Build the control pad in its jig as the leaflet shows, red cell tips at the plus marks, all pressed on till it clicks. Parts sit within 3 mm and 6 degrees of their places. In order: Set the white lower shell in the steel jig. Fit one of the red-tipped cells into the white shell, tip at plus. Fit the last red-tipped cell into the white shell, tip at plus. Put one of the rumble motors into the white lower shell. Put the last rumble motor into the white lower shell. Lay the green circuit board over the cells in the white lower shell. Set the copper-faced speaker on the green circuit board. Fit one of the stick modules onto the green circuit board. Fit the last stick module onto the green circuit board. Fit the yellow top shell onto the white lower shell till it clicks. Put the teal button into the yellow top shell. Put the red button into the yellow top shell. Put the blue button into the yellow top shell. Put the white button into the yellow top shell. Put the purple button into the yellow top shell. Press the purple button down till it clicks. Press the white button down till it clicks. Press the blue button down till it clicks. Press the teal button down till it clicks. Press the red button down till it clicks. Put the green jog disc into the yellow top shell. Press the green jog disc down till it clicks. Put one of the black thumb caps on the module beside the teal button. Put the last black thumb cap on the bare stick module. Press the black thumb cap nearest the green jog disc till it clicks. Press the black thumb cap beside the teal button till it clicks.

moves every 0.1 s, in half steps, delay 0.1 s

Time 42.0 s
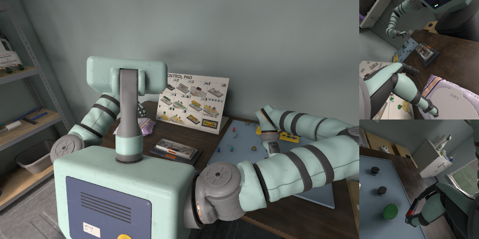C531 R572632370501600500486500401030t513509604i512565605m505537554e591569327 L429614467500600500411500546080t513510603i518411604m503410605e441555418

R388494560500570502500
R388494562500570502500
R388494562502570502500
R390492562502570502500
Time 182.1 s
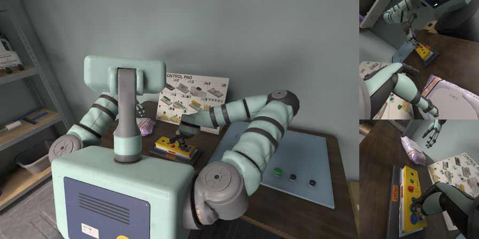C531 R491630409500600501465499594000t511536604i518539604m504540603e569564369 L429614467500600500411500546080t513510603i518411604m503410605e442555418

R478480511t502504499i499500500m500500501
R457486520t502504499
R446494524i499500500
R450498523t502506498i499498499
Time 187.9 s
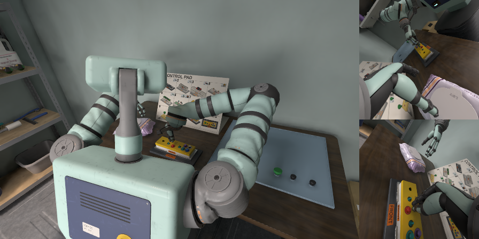C531 R480624416500600500465500594000t511536604i518543605m503542605e558561377 L429614467500600500411500546080t513510603i518411604m503410605e442554418

R503480496500502500500t500496500i501505501m500506501
R509466495500506500500t500482501i500518502m500514501
R539466484500528500500t500473500i501523501m500523501
R575474469500552500500t501477500i499522499m500522500
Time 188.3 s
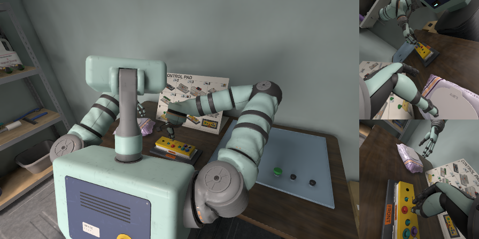C531 R482620415500600500470500595012t512527605i519553607m503550606e559559375 L429614467500600500411500546080t513510603i518411604m503410605e442554418

R599486458500566500500
R610498454500574500500
R614504454498578500500
R616504455498580498500i499500500
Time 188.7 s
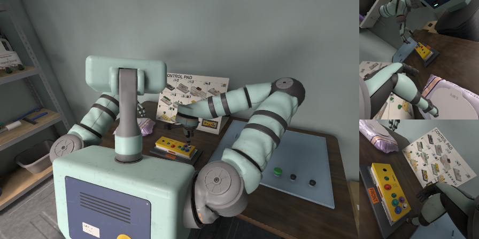C531 R504618407499600501520500598048t512509604i518570606m503569605e567553364 L429614467500600500411500546080t513510603i518411604m503410605e442554418

R614504452498580498500
R614504452498580498500
R614504452498580498500t500501500
R614504454498578498500
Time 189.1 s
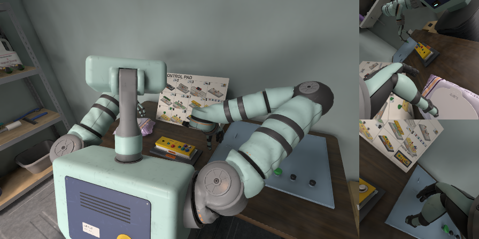C531 R529619397499600500572501570048t513508604i517570606m503569605e576552352 L429614467500600500411500546080t513510603i518411604m503410605e442554418

R614504454498578498500
R616504453500580498500
R616504453500580498500
R614504452498580498500
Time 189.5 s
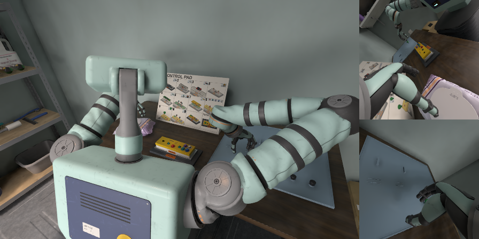C531 R554621387498600501598501518048t513509604i517570606m503569605e584555337 L429614467500600500411500546080t513510603i518411604m503410605e442554418

R612506454498578498500
R607512457498574498500
R586530464499560496500
R560546475499542496500
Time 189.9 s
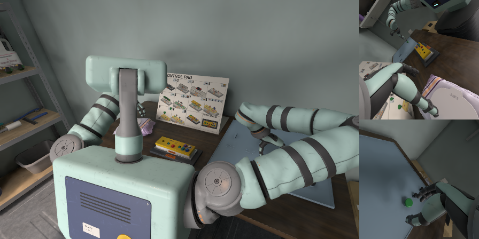C531 R578624378498600500593502463048t513509604i517570606m503569605e589560323 L429614467500600500411500546080t513510603i518411604m503410605e442554418

R530546486498522498500
R509536495
R498518498
R496504497
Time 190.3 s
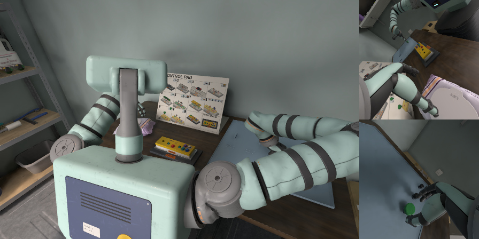C531 R584634376500600499587500450048t513509604i517570606m503569605e590564323 L429614467500600500411500546080t513510603i518411604m503410605e442554418

hold
hold
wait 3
R498494500
hold
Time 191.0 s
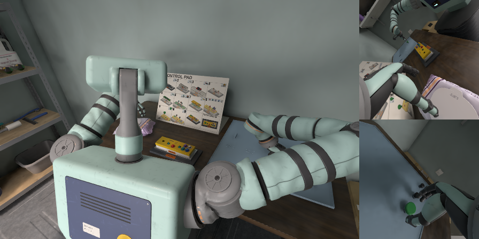C531 R584634376500600500587500450048t513509604i517570606m503569605e590565323 L429614467500600500411500546080t513510603i518411604m503410605e442554418

hold
hold
R498504498t500505500i500496500m500495500
R498512498502500498500e498498512
R498514500t500505500i500495500m500495500
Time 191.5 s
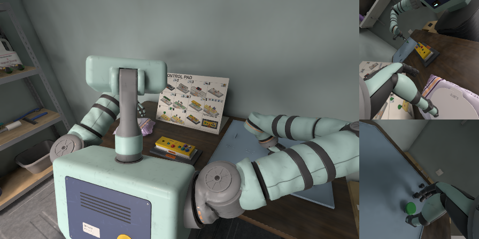C531 R584634376500600500587500450046t513510604i517569606m503568605e590565324 L429614467500600500411500546080t513510603i518411604m503410605e442554418

R498514500t500504500i500495500m500494500
R500510498t500504500i500494500m500495500
R500504498t500504500i500494500m500494500
R498500498t500504500i500494500m500494500
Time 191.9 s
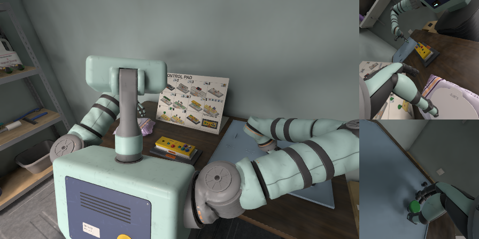C531 R584638376500600500587500450033t513515604i517562606m503561606e590565325 L429614467500600500411500546080t513510603i518411604m503410605e442554418

Rt500504500i500494500m500494500
Rt500504500i500494500m500494500
Rt500501499i500498499m500499499
Rt500507499i500496499m501498499
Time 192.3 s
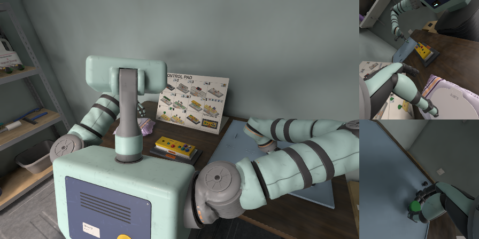C531 R584638376500600501587500450025t513518605i517557606m503556606e590565325 L429614467500600500411500546080t513510603i518411604m503410605e442554418

Rt501512497i500493497m501496498
Rt501515496i500491497
Rt501514497m500495498
R498492498i500491498m500494498
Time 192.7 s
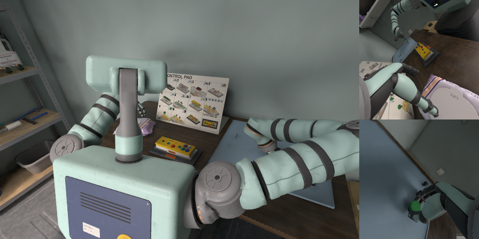C531 R584639376500600501587500450024t513519604i518556605m504556606e590565325 L429614467500600500411500546080t513510603i518411604m503410605e442554418

R498480498
R496464499500498500500t501514497
R481444507500494500500
R459434516500486500500
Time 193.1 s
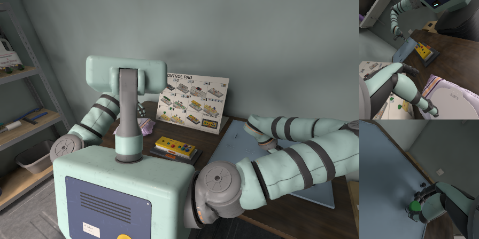C531 R584635376500600501587500451023t513519604i518555605m503555605e590564324 L429614467500600500411500546080t513510603i518411604m503410605e442554418

R429448530498476500500
R403470542498468500500
R390486548500462500500
R385492552500460502500
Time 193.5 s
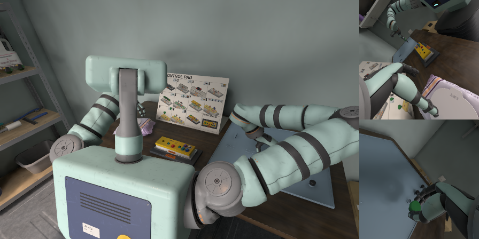C531 R569625382501600500594499466023t513519604i518555605m503555605e586558332 L429614467500600500411500546080t513510603i518411604m503410605e442554418

R383494551500460502500
R383496549502460502500
R383496549502460502500
R383494551500460502500
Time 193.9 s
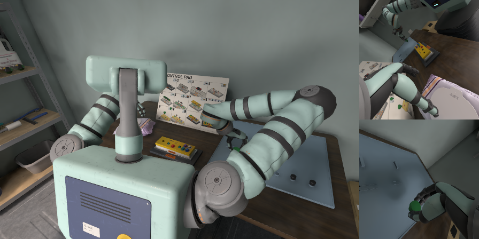C531 R544624394501600500600499496023t513519604i518555605m503555605e576555354 L429614467500600500411500546080t513510603i518411604m503410605e442554418

R383494551500460502500
R383496551502460502500
R383496549502460502500
R385496550502460502500t502514497
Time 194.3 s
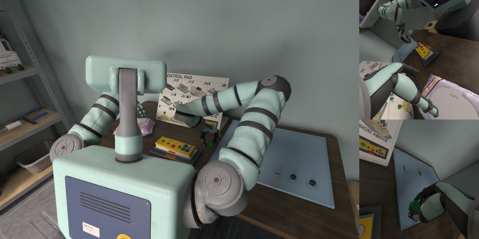C531 R519623405501600500597499526023t513519604i518555605m503555605e559553372 L429614467500600500411500546080t513510603i518411604m503410605e442554418

R385496552502458502500
R385494552502458502500
R385494552502460502500e424520537
R385496550502460502500
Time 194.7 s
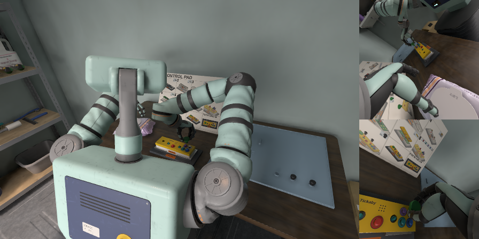C531 R494622416501600500585499553023t513519604i518555605m503555605e540553382 L429614467500600500411500546080t513510603i518411604m503410605e442554418

R396502545500462502500
R411508539502468502500
R446518524502480502500
R476524509502490502500
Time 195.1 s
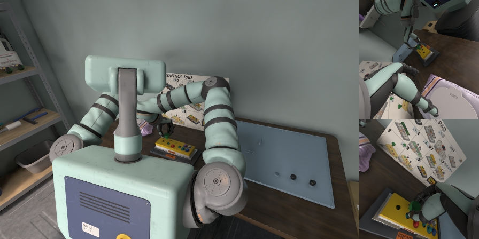C531 R471623426501600499567500574023t513519604i518555605m503555605e523556387 L429614467500600500411500546080t513510603i518411604m503410605e442554418

R494516501
hold
hold
hold
